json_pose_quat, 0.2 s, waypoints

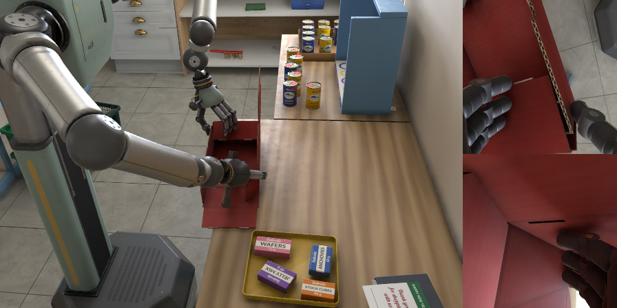R 536 -78 837, 37 73 -57, -92 34 -17, 49, tips 0 -37 145, 23 25 143, 0 30 147, -23 30 147. L 417 90 874, 26 -19 -95, -88 36 -31, 59, tips 0 39 145, 23 -36 146, 0 -37 146, -23 -43 146. Base. Camera 646 -1095 1642, -13 80 -58, 99 12 -5
{"right": {"position": [0.536, -0.078, 0.837], "rotation": [0.418, -0.538, 0.705, 0.199], "gripper": 0.049, "thumb": [0.000, -0.037, 0.145], "index": [0.023, 0.025, 0.143], "middle": [0.000, 0.030, 0.147], "ring": [-0.023, 0.030, 0.147]}, "left": {"position": [0.417, 0.090, 0.874], "rotation": [0.055, -0.546, 0.822, -0.154], "gripper": 0.059, "thumb": [0.000, 0.039, 0.145], "index": [0.023, -0.036, 0.146], "middle": [0.000, -0.037, 0.146], "ring": [-0.023, -0.043, 0.146]}, "base": [0.000, 0.000, 0.000]}

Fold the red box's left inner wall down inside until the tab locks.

{"right": {"position": [0.536, -0.082, 0.820], "rotation": [0.415, -0.538, 0.708, 0.191], "gripper": 0.047, "thumb": [0.000, -0.034, 0.145], "index": [0.023, 0.030, 0.146]}, "left": {"position": [0.417, 0.086, 0.860], "rotation": [0.046, -0.513, 0.854, -0.077], "gripper": 0.057, "thumb": [0.000, 0.038, 0.145], "middle": [0.000, -0.036, 0.146], "ring": [-0.023, -0.038, 0.147]}}
